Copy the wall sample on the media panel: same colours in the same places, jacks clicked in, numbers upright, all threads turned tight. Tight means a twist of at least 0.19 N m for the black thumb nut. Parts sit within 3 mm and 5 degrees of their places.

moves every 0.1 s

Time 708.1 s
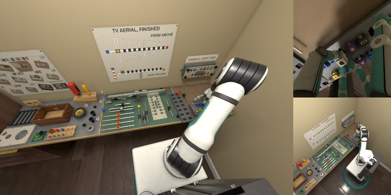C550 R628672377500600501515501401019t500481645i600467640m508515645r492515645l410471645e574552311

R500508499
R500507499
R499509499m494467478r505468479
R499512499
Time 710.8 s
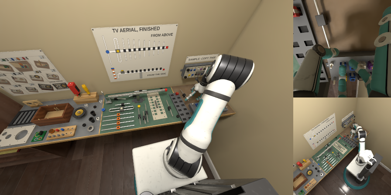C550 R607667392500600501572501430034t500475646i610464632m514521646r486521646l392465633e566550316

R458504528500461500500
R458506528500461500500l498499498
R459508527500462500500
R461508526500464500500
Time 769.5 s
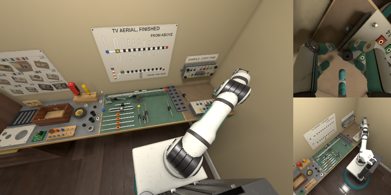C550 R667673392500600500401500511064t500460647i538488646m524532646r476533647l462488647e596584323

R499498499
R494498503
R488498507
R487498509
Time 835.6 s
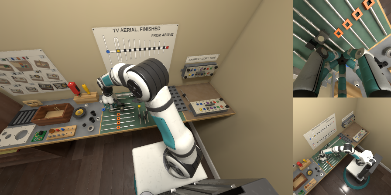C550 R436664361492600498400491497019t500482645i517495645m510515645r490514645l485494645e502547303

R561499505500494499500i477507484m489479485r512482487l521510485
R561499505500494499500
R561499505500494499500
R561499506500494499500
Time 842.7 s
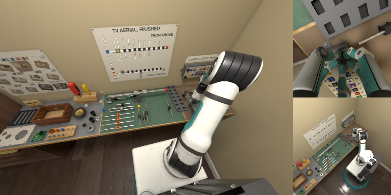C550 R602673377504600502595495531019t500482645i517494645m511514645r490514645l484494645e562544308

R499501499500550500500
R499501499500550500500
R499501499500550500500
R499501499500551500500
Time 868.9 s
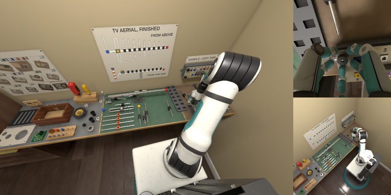C550 R602673377500600500562500421042t500472646i528491646m516525647r483523647l473491646e563545309

R493483497500498500500t500503500i498501500m499498500r502498500l502501500
R477485493500492500500t500504500i496501500m498495500r503496500l504501500
R461490489500484500500t500504500
R449495488500475500500t500501499i498501499m499497499r501498499l502501499
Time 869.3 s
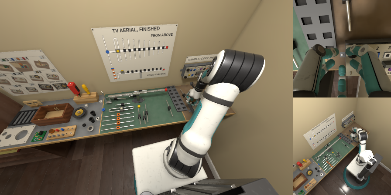C550 R595668375500600500568500427037t500474646i525492646m516523647r484521647l475492647e557541304

R443499488500470500500t500506498i492503497m495493497r505493497l508503497
R441501487500469500500t500501500i499501500m499498500r501499500l501500500
R442501487500468500500t500504499i495502498m496495498r504495498l506502498
R442500488500468501500t500498501i502499501m501502501r498503501l497499501
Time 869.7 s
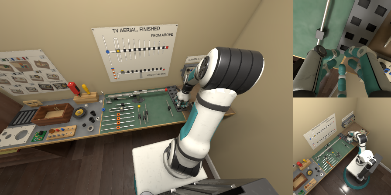C550 R568668370501600500595499469027t500478646i521493645m513518646r487517645l479493645e547536297

R442500488499468501500t500498501i502499501l498499501
R442501488499469501500
R442501488500469501500m501501501
R442501488500468501500
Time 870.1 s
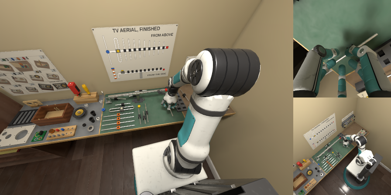C550 R542668365501600500599499516032t500476646i523493646m514519646r486519646l478493646e540534292

R442500488500468501500
R442501488500468501500
R442501488500468501500
R443501488499469501500
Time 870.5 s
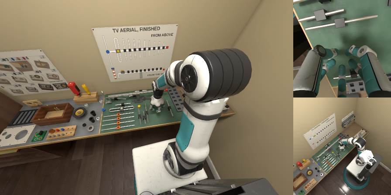C550 R520669360501600500583499556032t500476646i523493646m514519647r486520646l478493646e534534290

R443500488499469501500
R442500489500468501500
R442500489500468501500
R442501489499468501500
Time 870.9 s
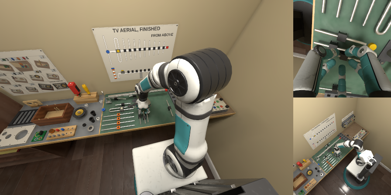C550 R492669355502600500543499590032t500476646i523493646m514519647r486520646l478493646e526535291

R442501489499468502500
R442501489500469502500
R442500488500469501500
R442500488500468501500
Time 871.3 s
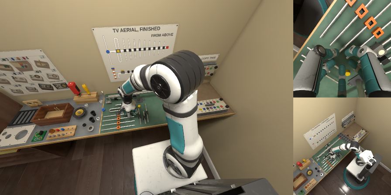C550 R470670350501600500503500600032t500476646i523493646m514519647r486520646l478493646e516538294

R442500489500468501500
R442500489499468501500
R442501488499469501500
R443501488500469501500
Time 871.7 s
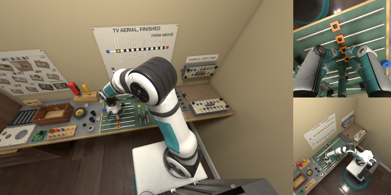C550 R441670345501600500450501587032t500476646i523493646m514519647r486520646l478493646e503544296

R443500488500469501500
R443500488500468501500
R443500488500468501500
R443500488500469501500
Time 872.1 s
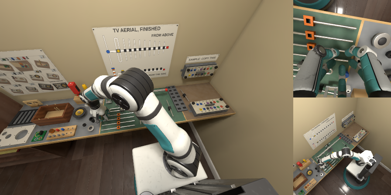C550 R419671341501600500419501559032t500476646i523493646m514519647r486520646l478493646e489553297

R443500488500469501500
R443500488500468501500
R446503488500470501500
R453510491500476501500
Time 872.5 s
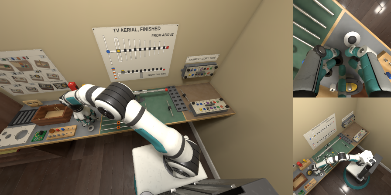C550 R393671336501600500401501515032t500476646i523493646m514519647r486520646l478492646e475566297

R464515494500483501500
R480516497500492501500
R492513499
hold
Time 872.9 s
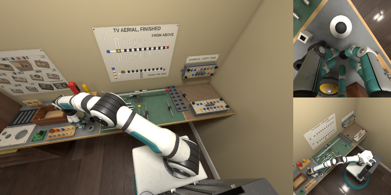C550 R380679334500600500400500494032t500476646i523493646m514519647r486520646l478492646e468578297

R501500500
hold
hold
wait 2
R503499499
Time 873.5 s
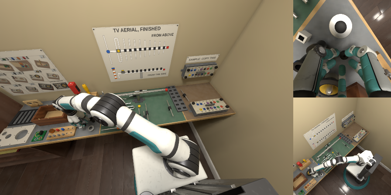C550 R380679334500600500400500495032t500476646i523493646m514519647r486520646l478492646e468578298

R504499499
R503498499
hold
hold
hold
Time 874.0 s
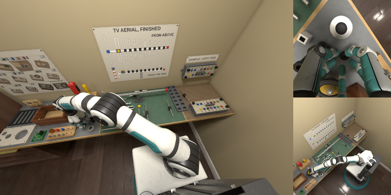C550 R380679334500600500400500495032t500476646i523493646m514519647r486520646l478492646e468577297

R498502498503493501500
R496506497505487501500
R496508497506486502500
R497509498505488502500
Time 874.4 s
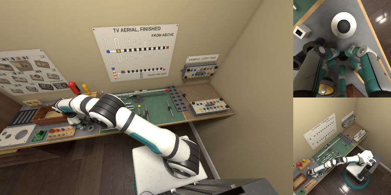C550 R379682333498600505402499480032t500476646i523493646m514519647r486520646l478492646e467577296

R499510498503492501500
R500512498t500502500i499500500m499498500l501500500
R500508499t500505500i496501500m497496500r502497500l504501500
R501502500m497496500
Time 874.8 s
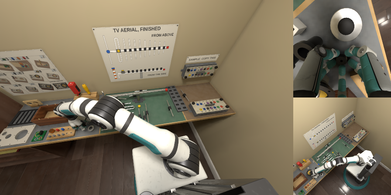C550 R378686333497600508404499473029t500478647i522492646m513518647r486519646l479493646e466579295

Rt500505500m497496500l504502500
Rt500504500i496502500m497496499r502497500l504502500
Rr502497500l504502500
Rt500500499i496501500m499499499r502497500l499500500
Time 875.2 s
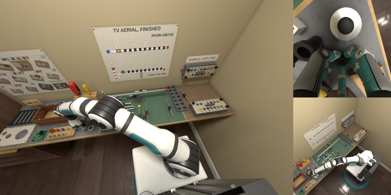C550 R377686333496600508404499473022t500483647i519494647m512516647r488516647l482494647e466579296

Rt500504498i495502498m496494497r503496498l506502497
Rt500511494i485504492m490486491r509488492l516504491
Rt500518490i477507485m485479484r514481485l524507484
R502499500t500519489i475507483m484478482r515480483l525508483
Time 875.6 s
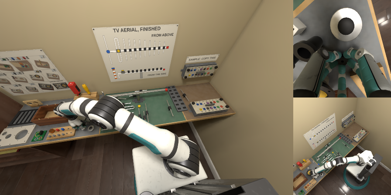C550 R377686333497600508404499473020t500484646i517494646m511515647r489515646l483495646e466579296

R502491500t500518489r515481484
R503481499i477508484l524507484
R513472498i477509484m484479483r515482485l524506484
R525468497
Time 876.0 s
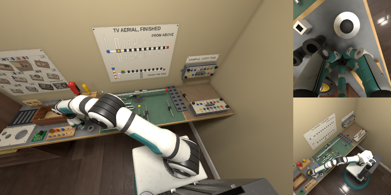C550 R380680333497600508404499473018t500484646i516494646m511514646r489514645l484495646e469574295

R538470497
R548476497
R555485501500499500500
R560493505500498499500
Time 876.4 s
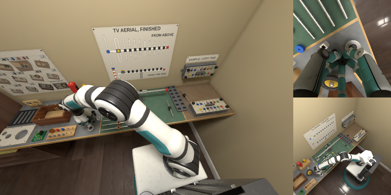C550 R399670333496600508404498473018t500484646i516494646m511514646r489514645l484495646e483556292

R561497506500497499500
R561497507
R561497507500498499500
R561497507500498499500
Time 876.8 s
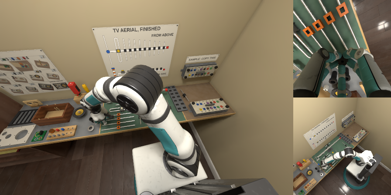C550 R425669336496600508405499469018t500484646i516494646m511514646r489514645l484495646e498544291

R561497506500498499500
R561497506500497499500
R561497507500497500500i477510484r516483485l524505484
R561497507500498500500
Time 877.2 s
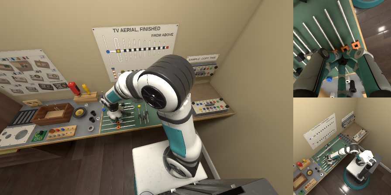C550 R451668339495600508406498466018t500484646i516494646m511515646r489514645l484495646e514537288

R561497507500498499500
R561498507500498499500
R561498507500498499500
R561497507500498499500
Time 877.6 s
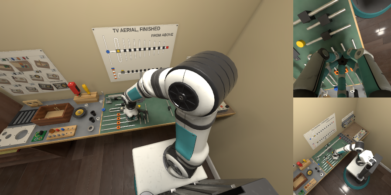C550 R474668341495600507407498463018t500484646i516494646m511515646r489514645l484495645e527533282

R561497508500497499500
R561497508500497499500
R561497508500498499500
R561497508500498499500
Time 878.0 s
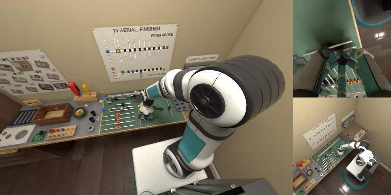C550 R503667345495600507409498459018t500484646i516494646m511515646r489514645l484495645e535531276

R561498508500498499500
R562498508500498499500
R562497508500498499500
R561497508500497498500
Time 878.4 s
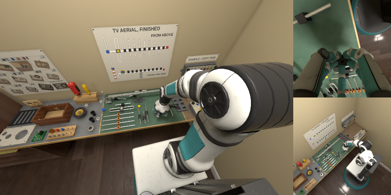C550 R530666348495600506410498456018t500484646i516494646m511515646r489514645l484495645e539531273

R561498508500497498500
R562498509500498499500i477510483m485478483r517483485
R562498509500498499500
R562497509500498499500
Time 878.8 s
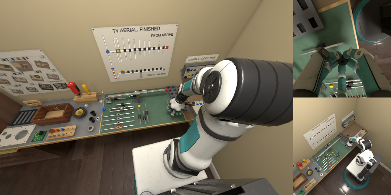C550 R556665351495600506412498453018t500484646i516494646m511514646r489514645l484495645e541531277

R561497509499498499500
R561498509499497498500
R562498509500497498500
R562498508500498499500
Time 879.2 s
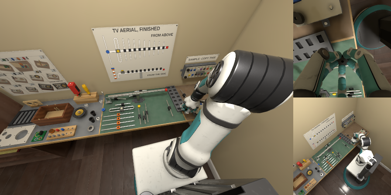C550 R578664354495600505414499450018t500484646i516494646m511514646r489514645l484495645e549533285

R557498507500498499500
R550498507500498499500r517484485l524504485
R537498506
R524499504500499499500
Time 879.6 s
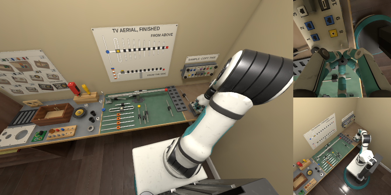C550 R603664357495600505415499447018t500484646i516494646m511514646r489514645l484495645e557536292

R512499501
hold
hold
R499499500
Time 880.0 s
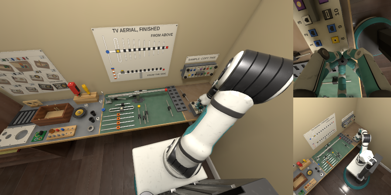C550 R606664357496600505416499446018t500484646i516494646m511514646r489514645l484495645e559537292

hold
hold
R499500499
R498500499
hold
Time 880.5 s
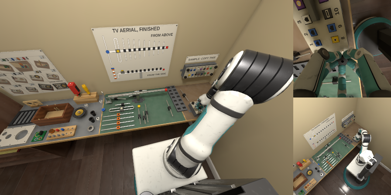C550 R605664357496600505416499447018t500484646i516494646m511514646r489514645l484495645e559537292

hold
hold
R500504500
R500509501499500500500
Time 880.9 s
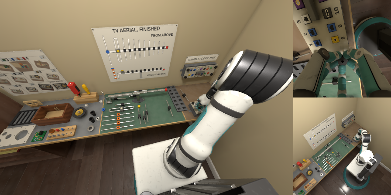C550 R605665358496600505415499447018t500484646i516494646m511514646r489514645l484495645e559537293

R500513501
R501513500
R500510499
R500507499
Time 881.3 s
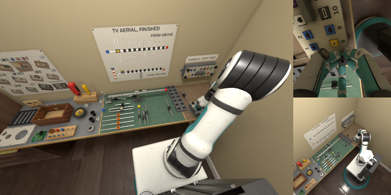C550 R605670358496600504416499447018t500484646i516494646m511514646r489514645l484495645e561539296

R500505499i477511482
R500504499
R499504499
R499504500
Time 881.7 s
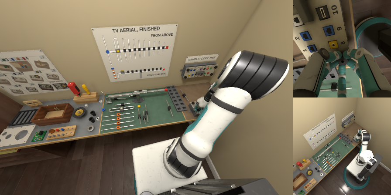C550 R605673358496600504416499447018t500484646i516494645m511514646r489514645l484495645e562539297

R500502500
hold
hold
R500501499500521500500t500516491i479511485m486479485r517485487l522503487
R500501499500542500500t500515491i480510486m487481486r516486488l521503488
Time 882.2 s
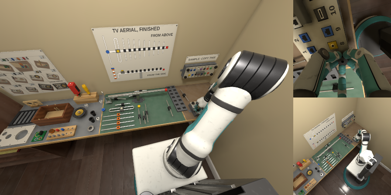C550 R606673358496600505410499457019t500485646i516494645m511515646r489515645l484495645e562539297

R500501499500550500500r515486488l520503488
R499501499500550500500t500514492i481510487m487482487l520502489
R499501499500549500500r514486489l519502489
R499501499500548500500
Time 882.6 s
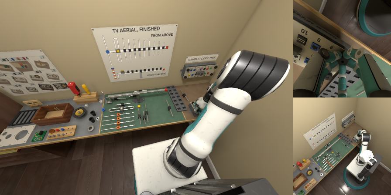C550 R606673358501600506404499528019t500485646i517494645m511515646r490515645l484495646e561539296

R499501500500547500500i482510487
R500501500500547500500
R500501500500547500500r514487489
R500501500500547500500l518503490
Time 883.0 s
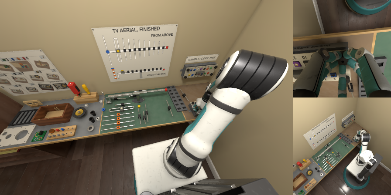C550 R606673357504600504445499583019t500485646i517494645m512514646r490515645l484495645e560539297

R500501500500547500500
R500501500500547500500
R500501500500548500500
R500501500500549500500
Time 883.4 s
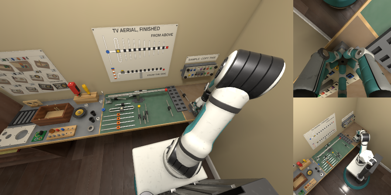C550 R605673357506600501512499599019t500485646i517494645m512514646r490515645l484495646e560539298

R500501500500549500500
R500501500500550500500
R500501500500551500500
R500501500500552500500
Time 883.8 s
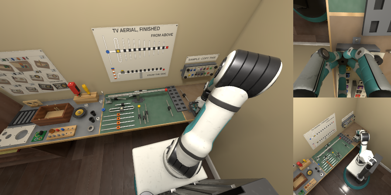C550 R605673357505600497576499565019t500485646i517494645m512514646r490515645l484495646e561540299

R500501500500553500500t500513492m486483487r513486489l518502490
R501501500500555500500
R501501500500556500500
R501501500500557500500
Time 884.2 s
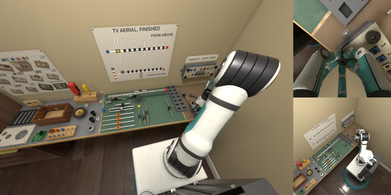C550 R605673358501600494600499491019t500484646i517495645m511515646r489515645l484495646e562541300

R501501500500558500500
R501501499500559500500
R501501499500559500500
R501501499500559500500
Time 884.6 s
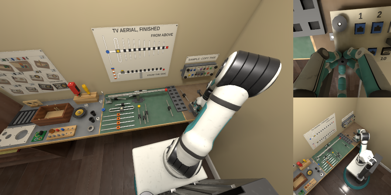C550 R605673358496600496558499418019t500484646i517495645m511515646r489515645l484495646e563541300

R501501499500559500500t500511494i484508490m489485490r512488491l516502492
R500501499500558500500t500505498i493504497m495493497r505495497l507501497
R500501499500555500500t500499500i501500500m500499500r501500500l501500500
R500501499501522498500m500501500r500501500l499500500
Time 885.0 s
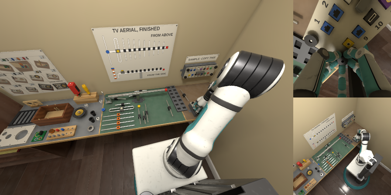C550 R605673358494600500477499403021t500484646i518494646m512515647r489516646l483495646e563540299

R499500498501477495500m500501499
R499500498500451495500t500499499i500500499m500501499r500501499l500499499
R500499498500446497500t500498499i502499499m501501499r499502499l498499499
R500499499500447499500t500493500i506498500m504504500r497505500l494498500
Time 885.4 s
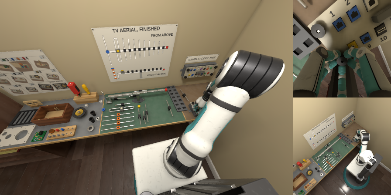C550 R605673357500600500530500405025t500481646i519494645m512517646r488517645l481494646e562540298

R500499499500447500500t500488500i510497501m506507500r494509500l489497500
R500499499500446500500t500486501i512496502m507510501r493510501l488496501
R500499499500447500500t500488501i513496501m507510501r492510501l488496501
R500499500500447500500t500490501i512496501m507510501r493510501l489497501
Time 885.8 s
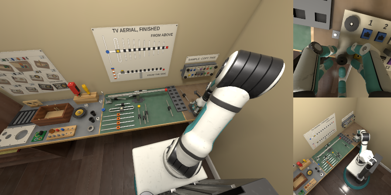C550 R605673357500600500589500455049t500466646i531490646m519526647r481527646l470490646e562540298

R500499500500447501500i508497500r495506500
R500500499500447501500i504499500m503504500r498503500
R500500499500447500500l498499500
R499500499500447500500
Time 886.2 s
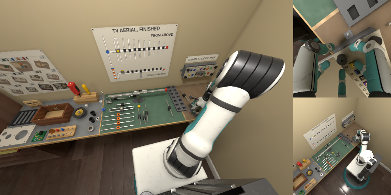C550 R605673357500600500595500532063t500460647i538488647m523532647r476532646l462488647e562540298

R499500500500447500500m501501500
R500499500500447500500
R500499498500447500500
R498499498500447500500r503502501
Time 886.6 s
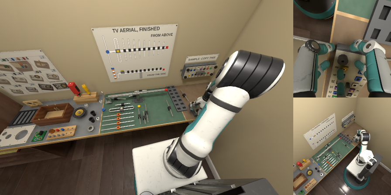C550 R605673357500600500543500590064t500460647i538488647m524533647r475531646l462488647e562540298

R497499496500447500500r502501500
R499499495500448500500
R501500494500449500500
R502500494500449500500
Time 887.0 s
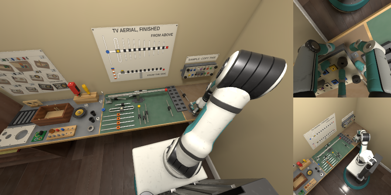C550 R605673356500600500467500594064t500460647i538488647m524533647r477532646l462488647e561539297

R504500495500449500500
R506499496500449500500
R507499498500449500500
R506499499500459500500
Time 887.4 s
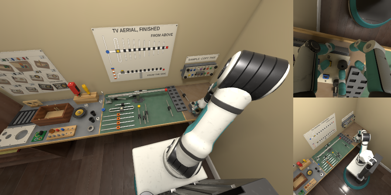C550 R607673354500600500411500545064t500460647i538488647m524533647r477532646l463487647e562539297

R503500499500479500500l499501500
hold
hold
R507499498
